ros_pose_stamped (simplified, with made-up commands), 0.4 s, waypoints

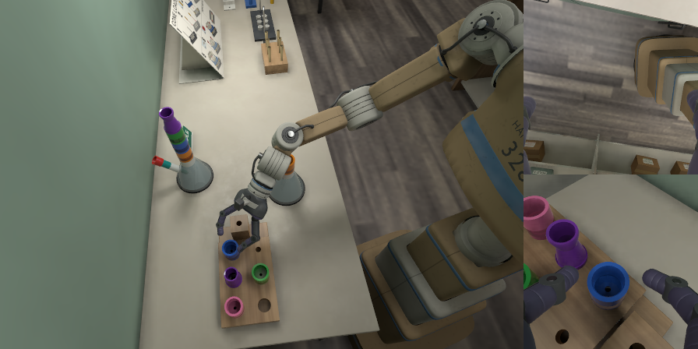R 611 -232 109, 67 39 -63, 50 -87 0, 55, tips 0 -36 145, 0 35 146. L 335 465 528, 0 0 -100, 0 -100 0, 126, tips 0 75 146, 0 -74 147. Base. Camera 594 71 888, -14 -51 -85, -94 34 -5
right_pose: {position: {x: 0.6109, y: -0.2323, z: 0.1086}, orientation: {x: -0.872, y: -0.233, z: -0.417, w: 0.111}}
right_gripper: {position: 0.0547}
right_thumb: {thumb_x: 0.0000, thumb_y: -0.0358, thumb_z: 0.1455}
right_index: {index_x: 0.0000, index_y: 0.0355, index_z: 0.1462}
left_pose: {position: {x: 0.3354, y: 0.4645, z: 0.5279}, orientation: {x: 1.000, y: 0.000, z: -0.001, w: 0.001}}
left_gripper: {position: 0.1261}
left_thumb: {thumb_x: 0.0000, thumb_y: 0.0745, thumb_z: 0.1460}
left_index: {index_x: 0.0000, index_y: -0.0741, index_z: 0.1465}
base: {forward: 0.0000, left: 0.0000, turn_left: 0.000}

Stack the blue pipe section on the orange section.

right_pose: {position: {x: 0.6155, y: -0.2276, z: 0.0730}, orientation: {x: -0.871, y: -0.237, z: -0.416, w: 0.113}}
right_gripper: {position: 0.0496}
right_thumb: {thumb_x: 0.0000, thumb_y: -0.0318, thumb_z: 0.1455}
right_index: {index_x: 0.0000, index_y: 0.0304, index_z: 0.1462}
left_pose: {position: {x: 0.3355, y: 0.4646, z: 0.5279}, orientation: {x: 1.000, y: 0.000, z: -0.001, w: 0.000}}
